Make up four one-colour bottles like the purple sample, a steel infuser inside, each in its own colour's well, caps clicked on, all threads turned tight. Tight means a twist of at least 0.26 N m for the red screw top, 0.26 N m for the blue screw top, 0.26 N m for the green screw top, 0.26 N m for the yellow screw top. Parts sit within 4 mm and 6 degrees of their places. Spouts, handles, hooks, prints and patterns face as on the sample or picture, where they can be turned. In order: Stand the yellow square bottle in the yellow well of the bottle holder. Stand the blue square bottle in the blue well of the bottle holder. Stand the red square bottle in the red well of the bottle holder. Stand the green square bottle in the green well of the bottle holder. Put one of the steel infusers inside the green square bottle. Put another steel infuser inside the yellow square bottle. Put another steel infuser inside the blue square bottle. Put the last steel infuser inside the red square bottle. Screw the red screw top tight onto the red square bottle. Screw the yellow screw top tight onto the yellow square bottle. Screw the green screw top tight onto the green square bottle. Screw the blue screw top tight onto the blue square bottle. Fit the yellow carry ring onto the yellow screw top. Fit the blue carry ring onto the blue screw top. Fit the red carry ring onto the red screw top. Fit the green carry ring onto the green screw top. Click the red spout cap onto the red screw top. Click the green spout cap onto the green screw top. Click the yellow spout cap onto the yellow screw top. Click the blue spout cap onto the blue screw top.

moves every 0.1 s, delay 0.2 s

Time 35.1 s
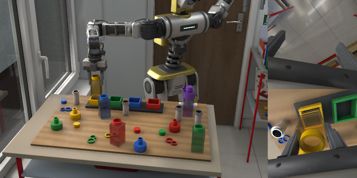C525 R450680655500600500599500486050e444627727 L657600723500600500587500549110e654567791

R500514500 Le501498500
R500512500e500501499
R500509500
R500503500
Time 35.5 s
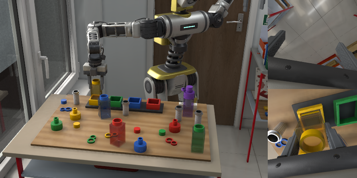C525 R450685655500600500599500486050e445630727 L657600723500600500587500549110e655566791

hold
hold
R500500500500500500510
hold
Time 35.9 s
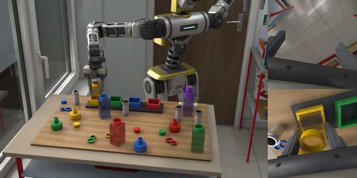C525 R450689655500600500599500486050e445629727 L657600723500600500587500549110e654567791

hold
hold
R500494500
R500482500
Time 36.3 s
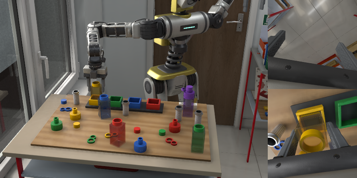C525 R450689655500600500599500486060e444629727 L657600723500600500587500549110e654567791

R501468499500501500500
R501458497500503500500e499495495
R505462487500513500500 Le500500500
R511478470500528500500e493494468
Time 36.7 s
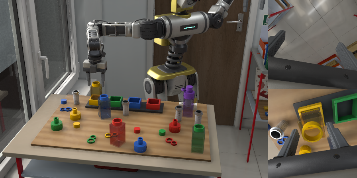C525 R450679654500600500599500485060e444627727 L657600723500600500587500549110e654567791

R516493458501539500506e493492456
R518500454500543500500e496493452
R517503455500543500500e500497453
R516503457500542500500e503498456
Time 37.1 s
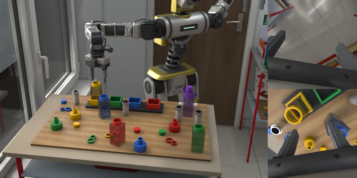C525 R456670641500600500583500444066e442625714 L657600723500600500587500549110e654567791

R513505465499534500500e504499465
R508510478499522500500
R504510490499511500500
R501505497500504500500
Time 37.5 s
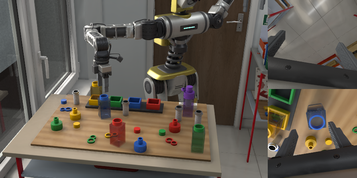C525 R462673625500600500542500409066e444624695 L657600723500600500587500549110e654567791

hold
hold
R500511500
R500522500499499500500
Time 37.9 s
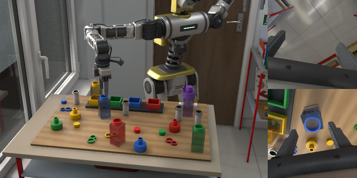C525 R463675623500600500536500407066e444624693 L657600723500600500587500549110e654567791

R500530500
R500532500
R500529500
R500522500
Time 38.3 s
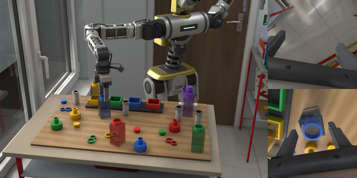C525 R463685623500600500537500407066e444624693 L657600723500600500587500549110e654567791

R500512500
hold
hold
R500499500500500500480
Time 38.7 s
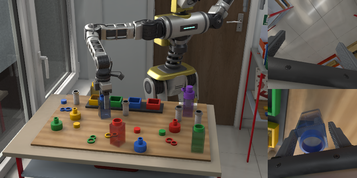C525 R463692623500600500537499407066e444623692 L657600723500600500587500549110e654567791

hold
hold
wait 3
R500487500e499502502
R500473501e499502504
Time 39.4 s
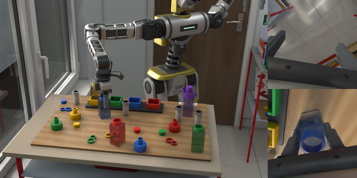C525 R463692623500600500537499407050e444623692 L657600723500600500587500549110e654567791

R504461503500501500500e499502505
R510455506500504500500e498500504
R521459513501509500500e499501504
R531469521501513500500e499502505
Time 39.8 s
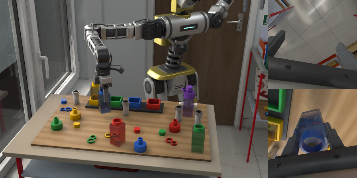C525 R464682624500600499536499407050e444624693 L657600723500600500587500549110e654567791

R538482525500515500500e499501506
R541493527500517500500e499500505
R543499528501518500500e500500500
R542502528501517499500e500500499
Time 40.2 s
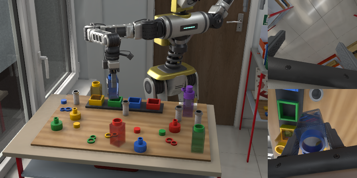C525 R476668632500600499520499402050e444624696 L657600723500600500587500549110e654567791

R540509525500516499500e501500496
R534518522500514499500
R522522514500509499500
R510521506501504499500
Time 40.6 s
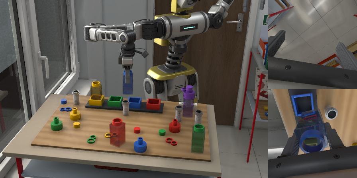C525 R493669644499600499494499400050e444624696 L657600723500600500587500549110e654567791

R503514502
R501506501500500500500
hold
R500500500
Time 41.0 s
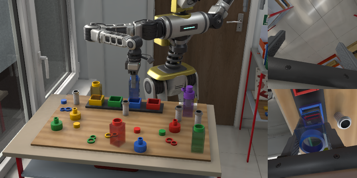C525 R499678648500600500486500401050e444623694 L657600723500600500587500549110e654567791

hold
hold
R500505499
R500511499
R500514500
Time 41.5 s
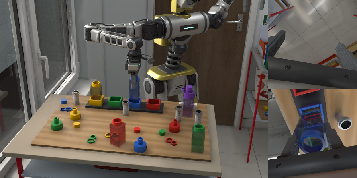C525 R499678648500600500486500401050e444623695 L657600723500600500587500549110e654567791

R500515500
R500514500
R500514500
R500512500
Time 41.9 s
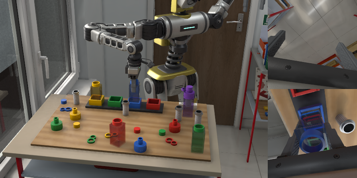C525 R499683648500600500486500401050e444623694 L657600723500600500587500549110e654567791

R500508500
R500504500
hold
hold
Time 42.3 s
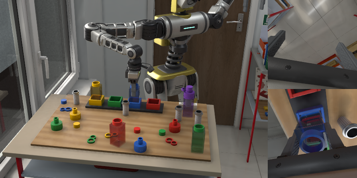C525 R499689648500600500486500401050e444622693 L657600723500600500587500549110e654567791

hold
R500500500500500500510
hold
hold
hold
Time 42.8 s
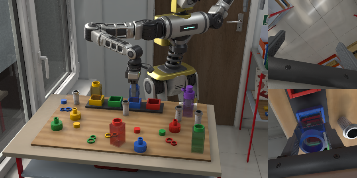C525 R499689648500600500486500401055e444622693 L657600723500600500587500549110e654567791

R500493500
R500481500e499504503
R500467499500501500500e499506503
R499457496500503500500
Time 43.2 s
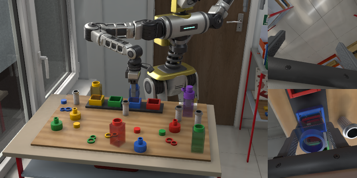C525 R499688648500600500486500401060e444622693 L657600723500600500587500549110e654567791

R496462484500511499500
R493477466500524497500
R491491452499533497506
R489499448498535497500
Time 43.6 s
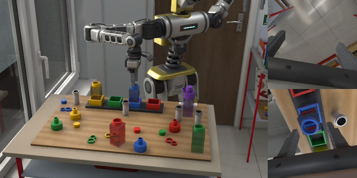C525 R499674646500600499482499402060e444624693 L657600723500600500587500549110e654567791

R489501447497535497500
R489501447496536497500
R488502446496536498500
R487502446496536498500
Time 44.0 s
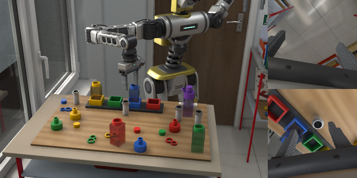C525 R494670623505600496434500425066e448623682 L657600723500600500587500549110e654567791

R488502446495536499500
R487501447495537500500
R487502447495536500500
R486502447495536501500
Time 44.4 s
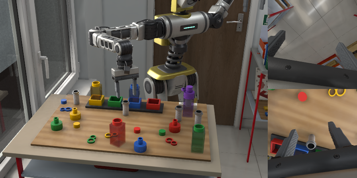C525 R490670603505599490407501463066e454623670 L657600723500600500587500549110e654567791

R486501447495536502500e530498466 Le499500500
R487501449495535502500e536496465
R489503458495529502500
R492510472497519502500
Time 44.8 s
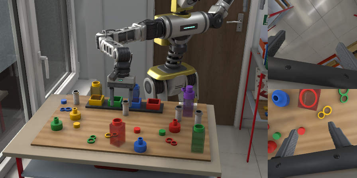C525 R484671578496598483403500523066e465623656 L657600723500600500587500549110e654567791

R495510485498510502500
R497506494
hold
R500500500
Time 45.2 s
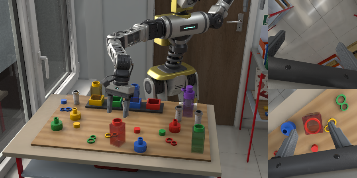C525 R481674565489598481414500551066e477623647 L657600723500600500587500549110e654567791

hold
R500506500500501500500
R500516501500503500500
R501525501500503500500
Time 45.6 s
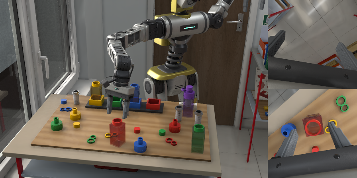C525 R481674564488597480414500552066e477623647 L657600723500600500587500549110e654567791

R501531500500502500500
R500531499
R500526500
R500517500
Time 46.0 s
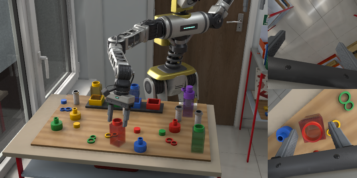C525 R481686565487597481417500555066e478626646 L657600723500600500587500549110e654567791

hold
R500501500
hold
R499500500500500500480
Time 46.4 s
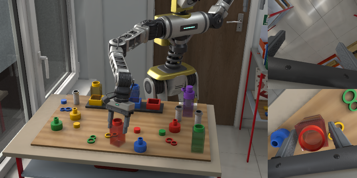C525 R482692565487597481416500555066e479629646 L657600723500600500587500549110e654567791

hold
hold
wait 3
R501486502500499500500
R504474506500496500500
